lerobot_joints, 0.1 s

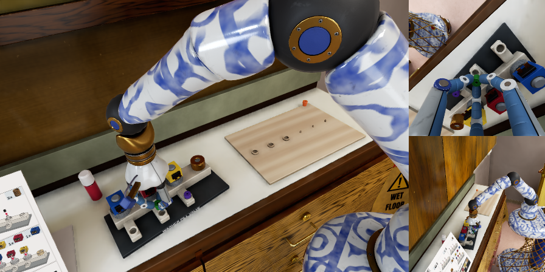R joints -26 38 -11 89 8 54 16, 552 163 80, 1 0 -100, 100 -6 1, 12, tips 0 -15 146, 12 6 146, -12 6 146. Torso joints 586. Base. Camera 198 358 562, 53 -58 -62, -78 -61 -9
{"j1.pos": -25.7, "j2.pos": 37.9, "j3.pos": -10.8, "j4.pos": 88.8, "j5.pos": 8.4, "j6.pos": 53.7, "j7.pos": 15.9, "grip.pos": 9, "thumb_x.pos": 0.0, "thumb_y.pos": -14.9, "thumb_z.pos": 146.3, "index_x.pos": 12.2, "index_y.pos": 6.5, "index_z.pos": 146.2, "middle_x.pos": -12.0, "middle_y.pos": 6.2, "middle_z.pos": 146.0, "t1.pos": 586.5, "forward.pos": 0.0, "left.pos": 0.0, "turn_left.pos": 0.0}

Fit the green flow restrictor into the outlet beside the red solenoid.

{"j1.pos": -25.5, "j2.pos": 38.5, "j3.pos": -10.6, "j4.pos": 89.7, "j5.pos": 8.5, "j6.pos": 52.2, "j7.pos": 15.6, "grip.pos": 0, "thumb_x.pos": 0.0, "thumb_y.pos": -5.4, "thumb_z.pos": 141.6, "index_x.pos": -0.3, "index_y.pos": -2.0, "index_z.pos": 138.4, "middle_x.pos": 1.1, "middle_y.pos": -0.5, "middle_z.pos": 139.0, "t1.pos": 586.4, "forward.pos": -0.1, "left.pos": 0.1, "turn_left.pos": 0.0}
